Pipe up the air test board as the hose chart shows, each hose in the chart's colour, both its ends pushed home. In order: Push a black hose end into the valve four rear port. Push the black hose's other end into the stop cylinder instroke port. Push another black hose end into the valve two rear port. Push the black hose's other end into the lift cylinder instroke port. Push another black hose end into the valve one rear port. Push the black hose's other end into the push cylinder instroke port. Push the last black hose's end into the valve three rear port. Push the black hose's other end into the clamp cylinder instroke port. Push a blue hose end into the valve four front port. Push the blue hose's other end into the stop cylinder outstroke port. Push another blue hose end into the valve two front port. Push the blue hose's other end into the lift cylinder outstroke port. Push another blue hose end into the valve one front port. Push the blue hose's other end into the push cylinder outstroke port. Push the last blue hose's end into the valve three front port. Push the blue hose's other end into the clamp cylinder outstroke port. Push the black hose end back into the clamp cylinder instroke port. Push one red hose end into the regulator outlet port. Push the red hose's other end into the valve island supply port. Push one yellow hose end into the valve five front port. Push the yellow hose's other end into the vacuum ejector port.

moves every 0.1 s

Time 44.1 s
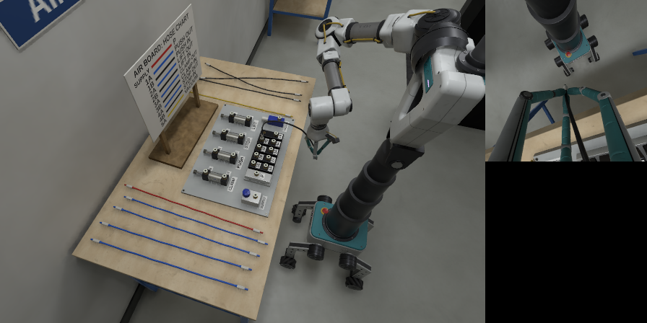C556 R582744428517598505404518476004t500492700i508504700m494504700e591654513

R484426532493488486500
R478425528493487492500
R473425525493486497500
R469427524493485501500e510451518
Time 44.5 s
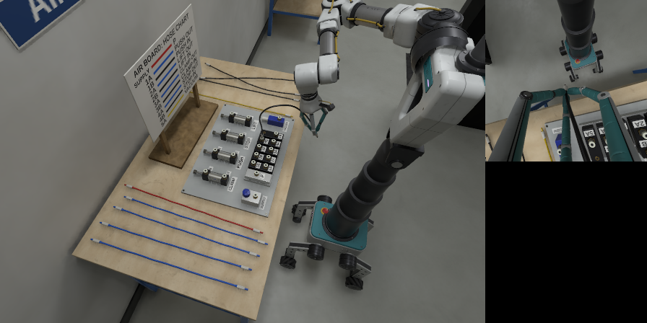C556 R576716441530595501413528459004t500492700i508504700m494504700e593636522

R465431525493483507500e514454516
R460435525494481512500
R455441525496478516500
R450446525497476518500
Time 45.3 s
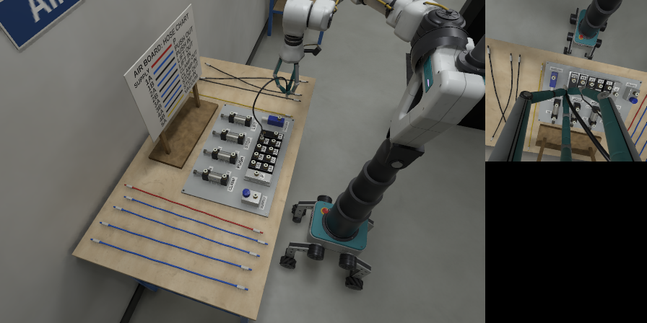C556 R543680458502600499447501416004t500492700i508505700m494504700e599616528

R452488508500456502500e482496490
R453492506501453501500e480497489
R454494504500452501500e479498487
R455495503500451501500e478500485
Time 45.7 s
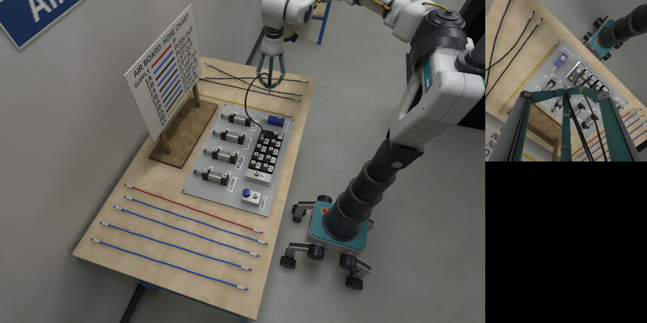C556 R526677461501600500497500400004t500492700i508505700m494504700e592615523

R453497500500452501500e475500482
R449499496501451501500
R444503488501451501500
R440507482500451501500
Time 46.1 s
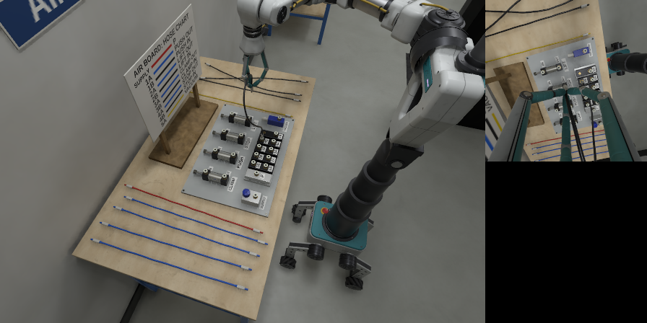C556 R509676460501600500552499415004t500492700i508505700m494504700e581615515

R440513477500454501500
R443520477500459501500
R455531481500469502500
R468542488500478502500e482518475
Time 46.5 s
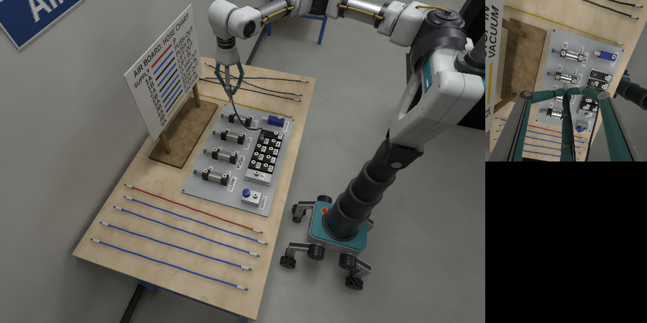C556 R489683453501600499586498449004t500492700i508505700m494504700e567618500

R482553495500488502500
R491557499
R497557499
R499552499t500508497i490494496m510494496
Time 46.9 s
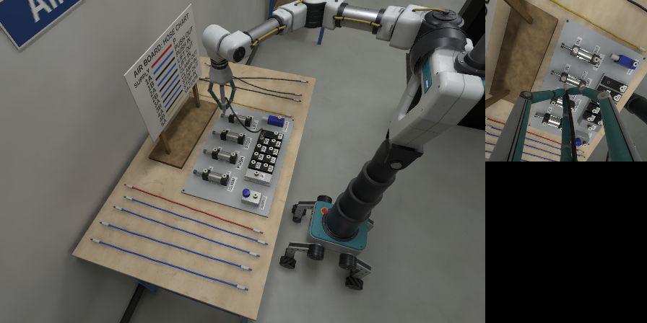C556 R484702452501600499591499459003t500492700i508505700m494504700e565627496

R501543499t500507498i491495497m509495497
R501533499
R501521499
R501511498
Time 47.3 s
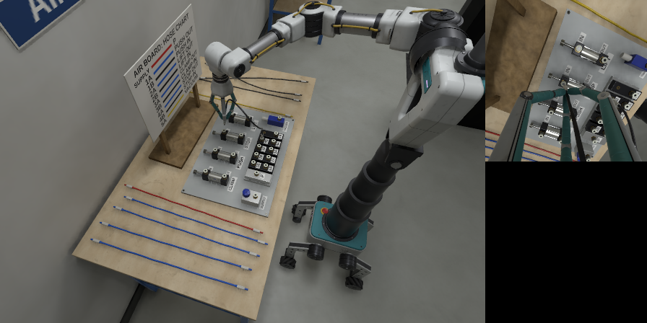C556 R484715453500600499591500459004t500493700i508505700m494504700e566634495

hold
R501501498
hold
hold
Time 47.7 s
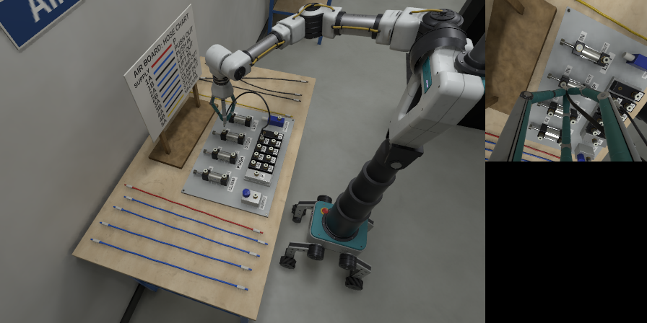C556 R484716452500600499591500459004t500492700i508505700m494504700e566634495

hold
hold
hold
hold
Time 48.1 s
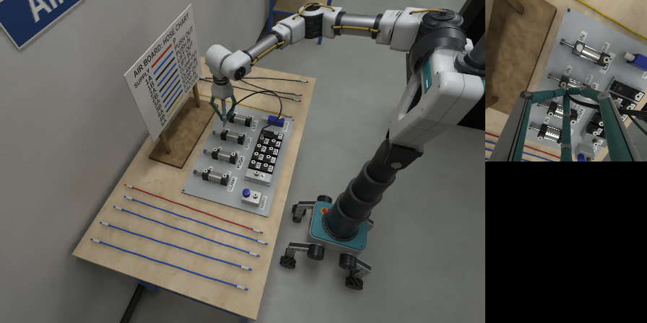C556 R484716452500600499591500459004t500493700i509505701m494504700e566635495

R501498498
hold
hold
R501498499
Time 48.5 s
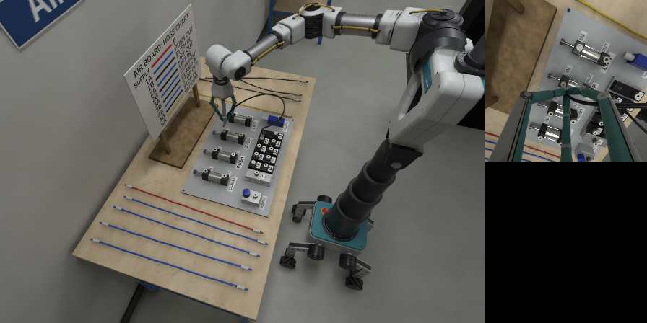C556 R484716452500600499591500459004t500493700i509505701m494504700e566634495

hold
hold
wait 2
R501504500
R501508501
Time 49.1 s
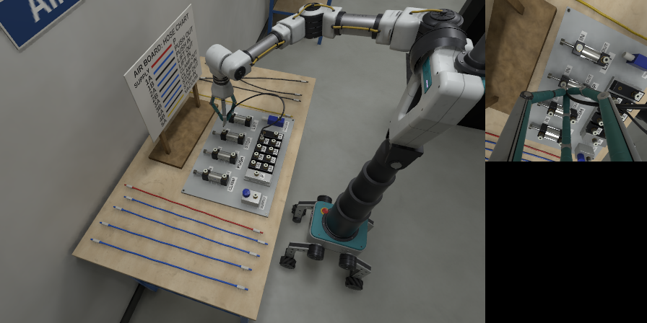C556 R484716452500600499591500459004t500493700i509505701m494504700e566635495

R501511500e500504498
R501509498e498501497
R501507496e497501496
R501505496e499503497
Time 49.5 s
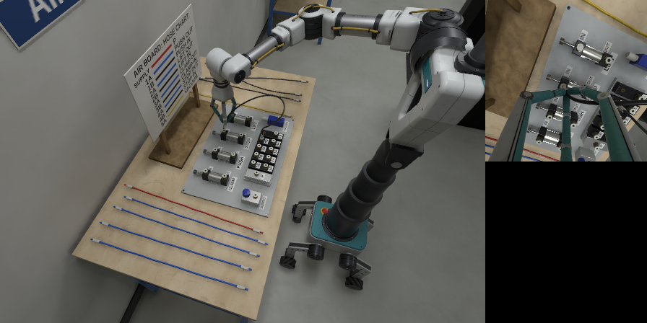C556 R484720453500600499591500459004t500493700i509505701m494504700e566635494

R501504497
R501504497
R501504497
R501503497
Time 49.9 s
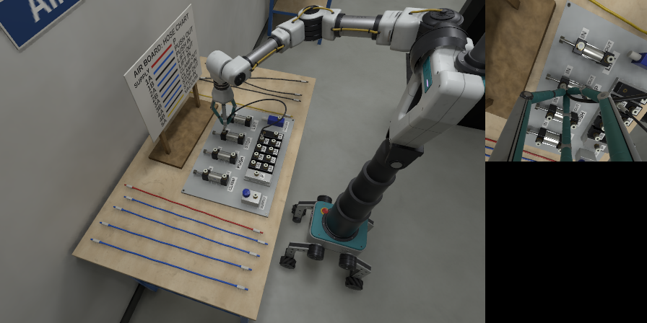C556 R484722452500600499591500459004t500493700i509505701m494504700e566636494

R499502498
R496501499
R494501500t500508498i490494496m510494496
R494502500t500508497i489493495m510493495
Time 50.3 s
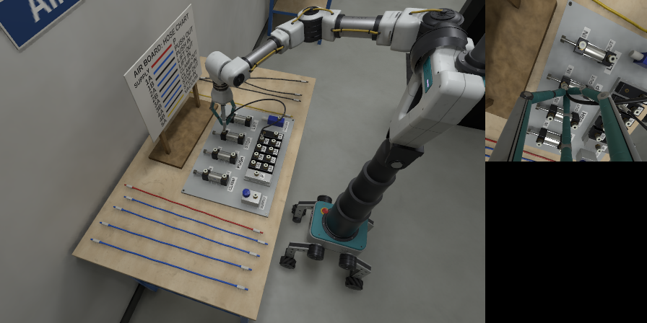C556 R483722452500600499591500459004t500493700i509505701m494505700e565637492

R496504500t500508497i488493495m511493495
R498506499
R500506499
hold
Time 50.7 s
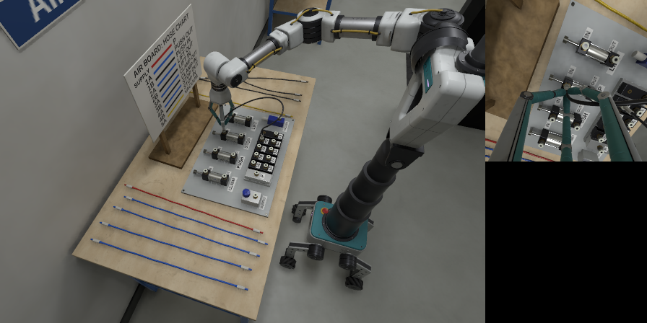C556 R481723452500600499591500459003t500493700i509505700m494505700e564637491

hold
hold
R501506500t500515494i480488491m518488491
R501508500t500523490i469482484m529482484
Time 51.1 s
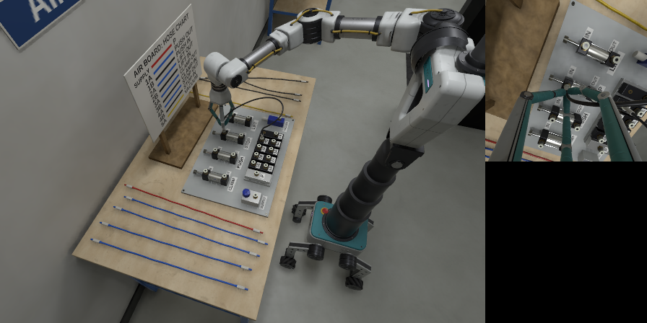C556 R481723452500600499591500459003t500493699i509505700m495505700e564637491

R501511500t500528487i464479480m535479480
R501514499
R502516500
R502518500
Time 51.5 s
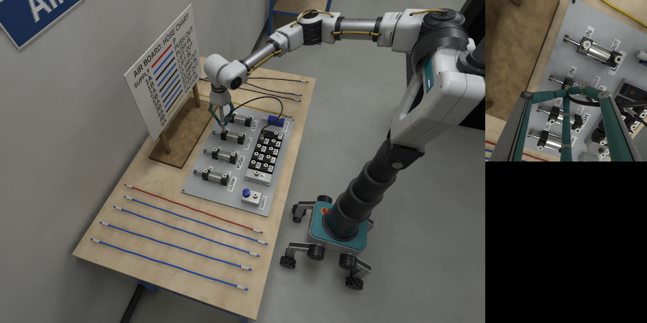C556 R481725452499600499591500459000t500495698i510504699m496503699e564638490

Rm533480481
hold
hold
R502509501
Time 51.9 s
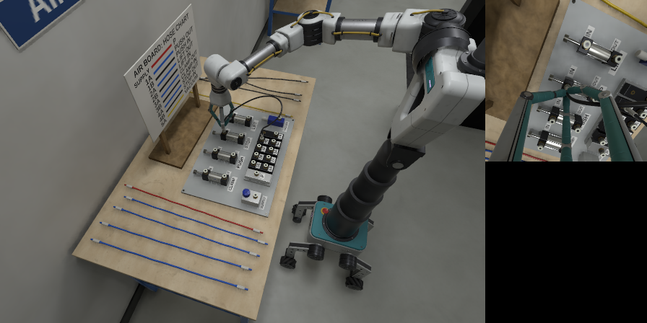C556 R481725452499600500591500459000t500495698i510503699m496503698e564638490

R502504501t500521490i468484485m527484485
R502501501t500506496i485493494m510494494
R502499501t500491501i501503500m493504500
R502497501t500488502i505506501m489506501
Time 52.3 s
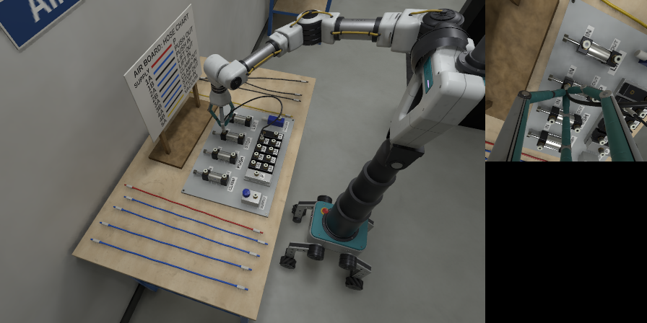C556 R481725452500600499591500459007t500490698i510505699m493504698e564638490

R501494501t500487502i505506501m487507502
R501484499t500495501m493504502
R501472499i501501500m498501500
R501456498t500501500i500499500m501500500e498477506
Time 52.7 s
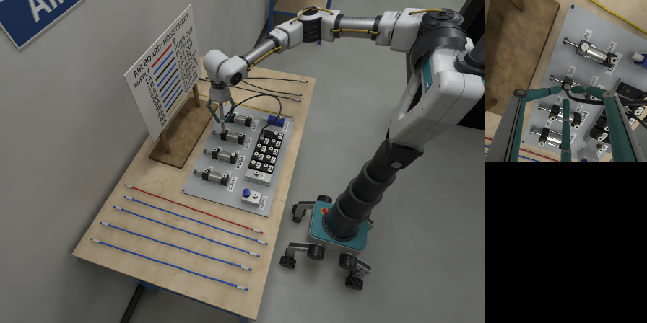C556 R481719452500600499591500459024t500482700i515510700m484509700e564636492

R501443498
R501432498
R502426499t500498500i502501500m498501500
R502424500t500494500i505504500m495503500
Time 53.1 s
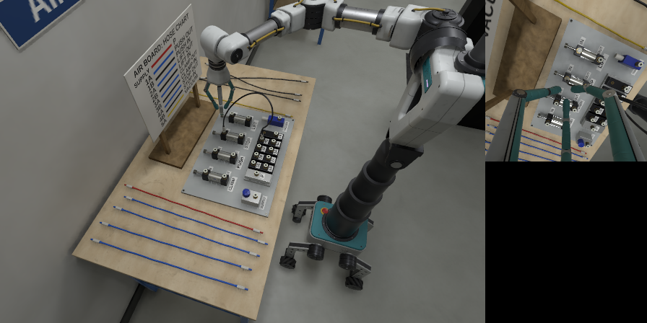C556 R481697452499600499591500459026t500481700i517509700m483510700e564626494

R503425502501502499500t500502499i498500499m501499499
R506434506500508499500t500510498i489494497m511494497e501466505
R510446513500515499500t500502500i498499500m502499500
R516465524500526500500t500502499i497498499m503498499
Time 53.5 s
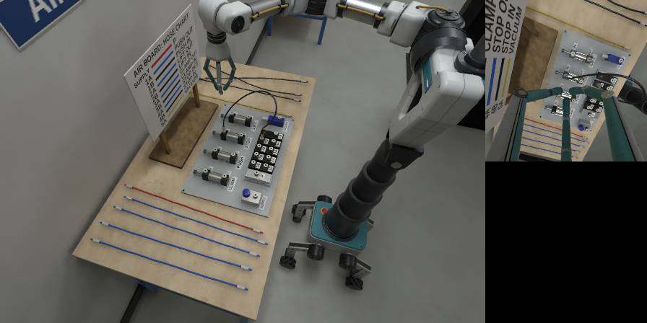C556 R483675455500600500586500449018t500484699i513508699m487508698e565614496

R521481534500535500500t500498501i503501502m497501502
R525493541500542500500i501500501
R527499545500545499500e529500534
R528502546500547499500
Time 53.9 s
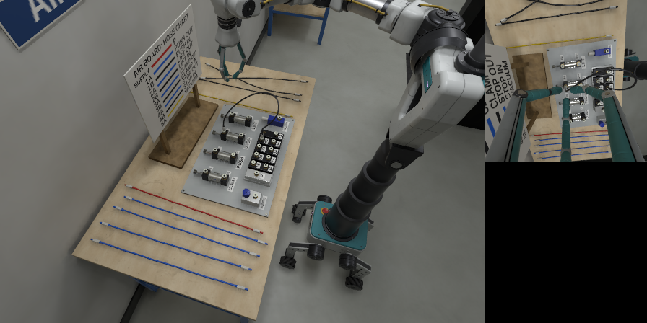C556 R492673470499600500552500415020t500484700i514508700m486508700e573613507

R528503546500547499500
R528503546500548500500
R528503546500548499500
R528503546500548499500
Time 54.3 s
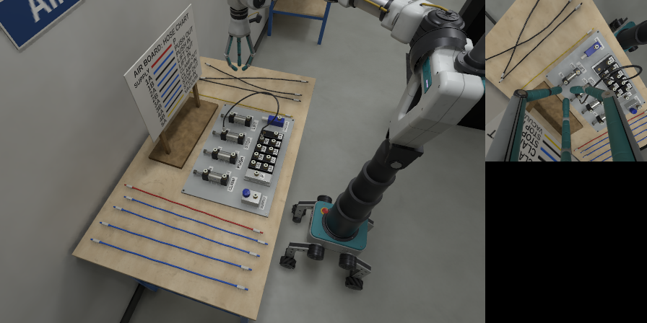C556 R501674486500600500498500400020t500484700i514508700m486508700e585614518

R528503545500548499500e534502525
R529504545500548500500e536501524
R529503545500548500500e536501522
R529503546500548500500e535502520
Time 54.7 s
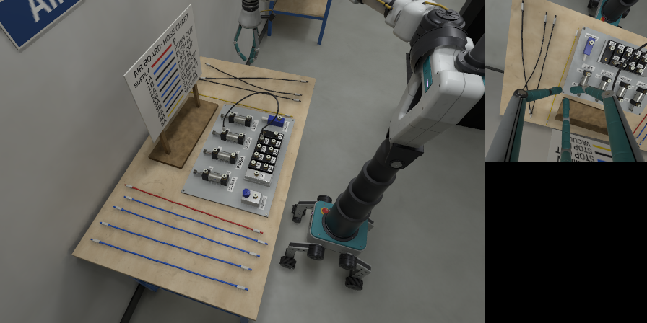C556 R511676502499600500444499417020t500484700i514508700m486508700e597615527

R528503546500547499500e534503517
R527505544500547499500e531503515
R527509542501546498500e530503513
R525520536501543496500
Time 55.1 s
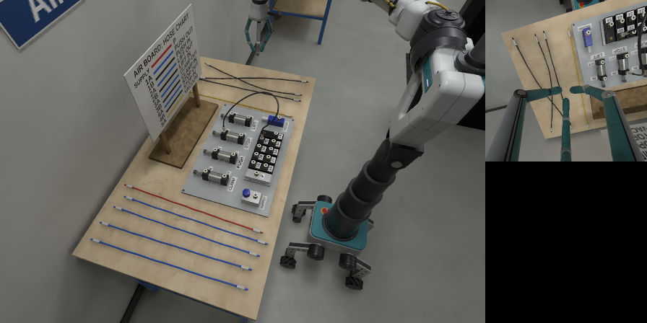C556 R520679518501600500409501459020t500484700i514508700m486508700e608616532

R522531529501539493500
R519546520501534489500
R516557514501531487500
R515563510501528485500
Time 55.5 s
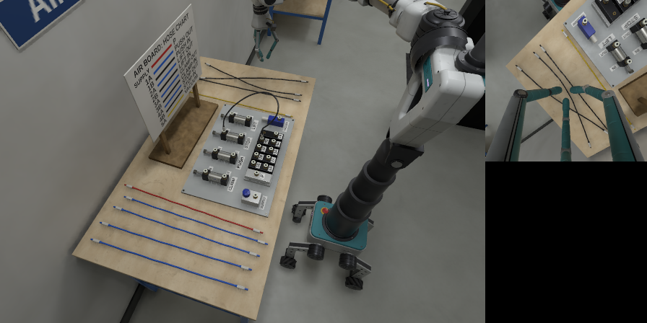C556 R527695525513599497401513499020t500484700i514508700m486508700e610620533

R514564508500526485500
R513558507500523487500e479523489
R511549505500519489500e482520489
R508534503501513493500e486514492
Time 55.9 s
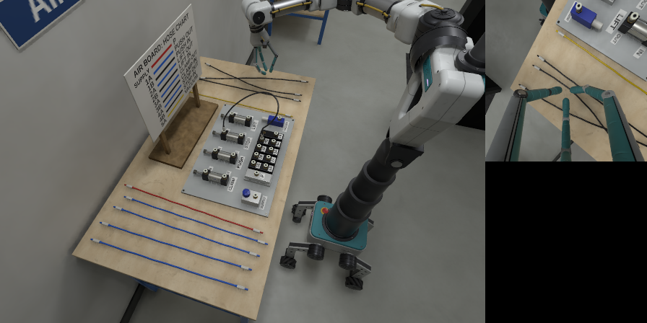C556 R532714528527596492407529524020t500484700i514508700m486508700e604628529

R506520501500508496500e492509495
R503508500
R502502499
hold
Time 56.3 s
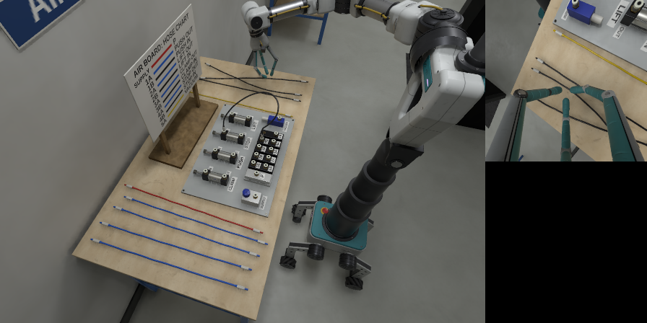C556 R533718528529595490409531529020t500484700i514508700m486508700e602630528

R501499498501500500500
hold
hold
hold
R502509497
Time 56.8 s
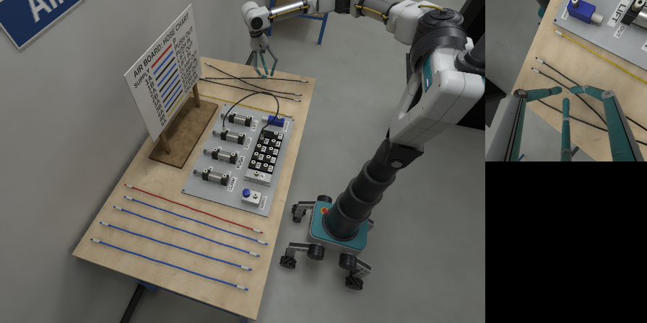C556 R533718528529595491409531529020t500484700i514508700m486508700e602630528

R504522495
R506538493
R507548492
R507550493
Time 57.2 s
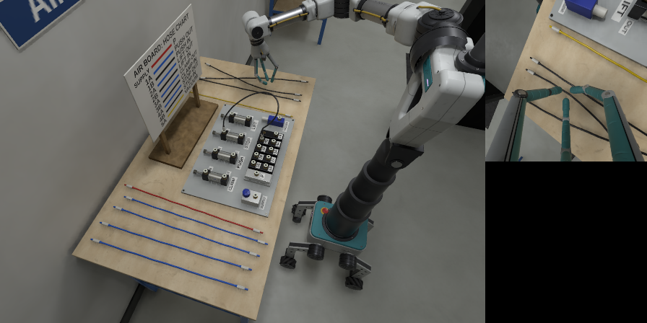C556 R534729526530595491409531529020t500484700i514508700m486508700e602635527

R507547494
R505536495e494516493
R503526497e495510494
R502514498
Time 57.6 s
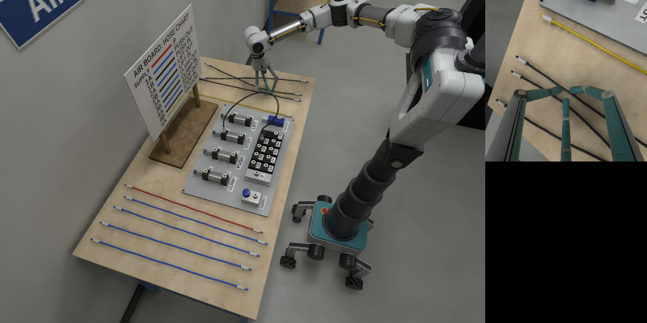C556 R536743525530595491409531529020t500484700i514508700m486508700e601641525

R501507498t500503500i497499500m503498500
Rt500505500i495497500m505497500
Rt500505500m505498500
Rt500505500i496498500m505498500
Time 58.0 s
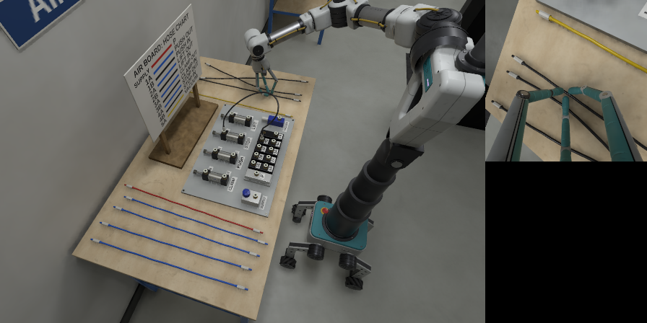C556 R536745525529595491409531529010t500488700i510505699m490505700e600641525

Rt500505500i496498500m505498500
Rt500505500i496498500m505498500
Rt500506500i496498500m505498500
Rt500503499i495497499m506497499
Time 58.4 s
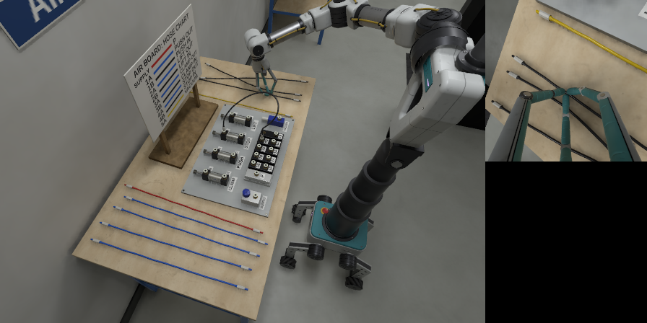C556 R536745525529595491409531529004t500491701i508504700m493503700e600641525

Ri494497499m507497499
Rm507496499
Ri493497499m503499499
hold
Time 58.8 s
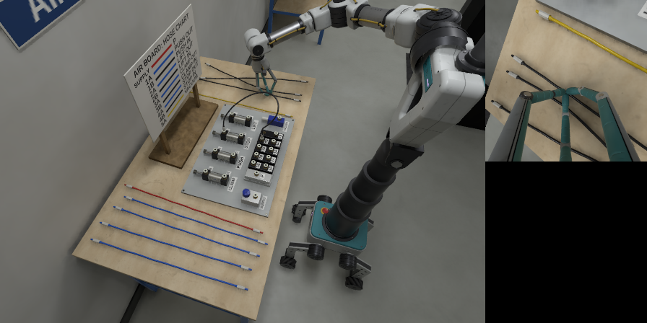C556 R535745525529595491409530529002t500492700i507503701m494502701e600641525

Rt500503499i494498498m507498498
Rt500507497i489495495m513495495
R504501498t500508497i488494495m514494495
R513500495
